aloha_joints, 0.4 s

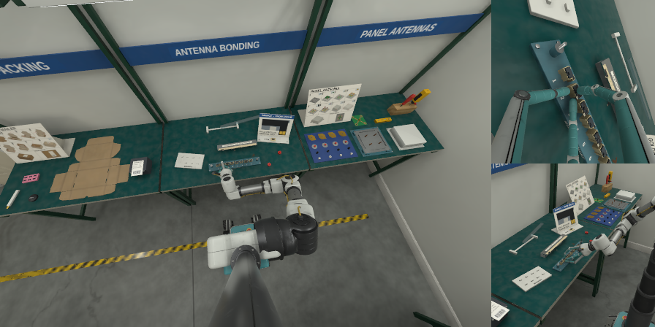R joints 42 21 -96 102 -8 -75 150, 554 78 33, 73 12 -68, 48 -80 37, 15, tips 0 -13 199, 12 7 200, -13 7 200. Torso joints 457. Base. Camera 38 -14 1160, 41 -6 -91, -16 -99 0
[0.732, 0.362, -1.668, 1.782, -0.146, -1.310, 2.614, 0.09, 0.000, -0.013, 0.199, 0.012, 0.007, 0.200, -0.013, 0.007, 0.200, 0.457, 0.000, 0.000, 0.000]

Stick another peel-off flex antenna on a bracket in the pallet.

[0.735, 0.378, -1.667, 1.833, -0.153, -1.347, 2.607, 0.08, 0.000, -0.013, 0.199, 0.011, 0.006, 0.199, -0.012, 0.007, 0.199, 0.457, 0.000, 0.000, 0.000]
